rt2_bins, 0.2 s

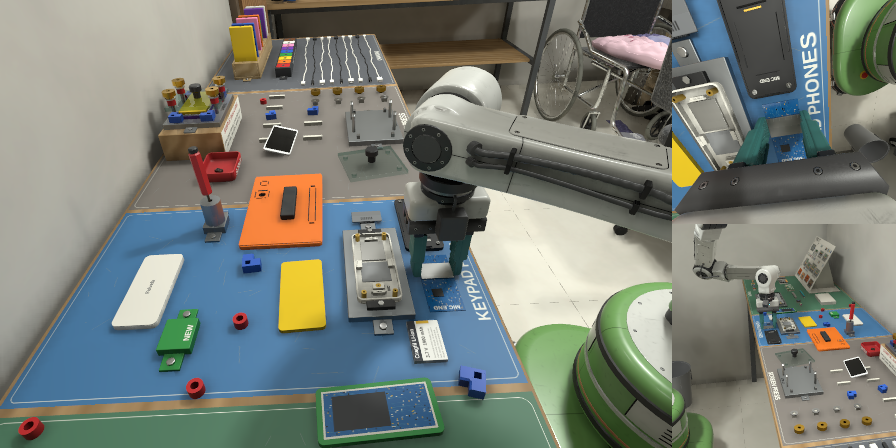R 531 60 814, 0 0 -100, -100 -1 0, 44. Base. Camera 660 476 1208, 1 -79 -61, -100 1 -4

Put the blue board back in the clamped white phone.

0 128 128 128 128 128 128 163 128 128 128
